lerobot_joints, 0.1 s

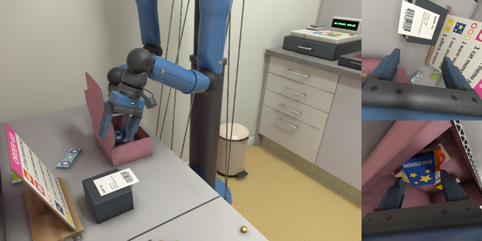R joints -29 -16 107 10 -67 -25, 362 -15 50, 28 34 -90, -79 62 -1, 71. L joints 5 -4 124 2 -94 -94, 478 240 196, 43 0 -90, 90 0 43, 82. Torso joints 775. Base. Camera 769 899 608, -56 -69 -46, -78 63 0
{"right_j1.pos": -29.4, "right_j2.pos": -16.1, "right_j3.pos": 107.3, "right_j4.pos": 10.2, "right_j5.pos": -67.0, "right_j6.pos": -24.7, "right_grip.pos": 75, "left_j1.pos": 4.6, "left_j2.pos": -4.5, "left_j3.pos": 123.8, "left_j4.pos": 1.8, "left_j5.pos": -94.1, "left_j6.pos": -94.1, "left_grip.pos": 88, "t1.pos": 775.4, "forward.pos": 0.0, "left.pos": 0.0, "turn_left.pos": 0.0}

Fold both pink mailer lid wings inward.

{"right_j1.pos": -28.6, "right_j2.pos": -16.6, "right_j3.pos": 113.9, "right_j4.pos": 10.6, "right_j5.pos": -73.4, "right_j6.pos": -24.3, "right_grip.pos": 75, "left_j1.pos": 4.6, "left_j2.pos": -4.5, "left_j3.pos": 123.8, "left_j4.pos": 1.8, "left_j5.pos": -94.1, "left_j6.pos": -94.1, "left_grip.pos": 88, "t1.pos": 775.5, "forward.pos": -0.1, "left.pos": 0.2, "turn_left.pos": 0.0}
